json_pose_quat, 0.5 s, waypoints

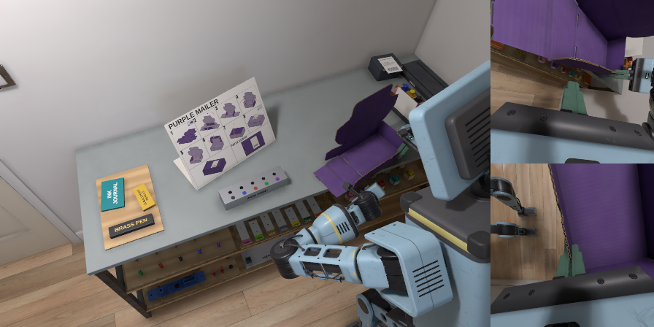R 509 -178 39, -2 33 -94, 98 21 6, 3. L 412 35 48, 55 -56 -62, 1 -74 68, 0. Base. Camera -79 693 1184, 56 -19 -81, -37 -93 -4
{"right": {"position": [0.509, -0.178, 0.039], "rotation": [0.110, -0.615, -0.770, -0.126], "gripper": 0.003}, "left": {"position": [0.412, 0.035, 0.048], "rotation": [0.347, 0.893, 0.109, 0.267], "gripper": 0.000}, "base": [0.000, 0.000, 0.000]}

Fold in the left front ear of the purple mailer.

{"right": {"position": [0.509, -0.178, 0.033], "rotation": [0.110, -0.616, -0.769, -0.125], "gripper": 0.000}, "left": {"position": [0.444, 0.047, 0.045], "rotation": [0.355, 0.895, 0.081, 0.256]}}
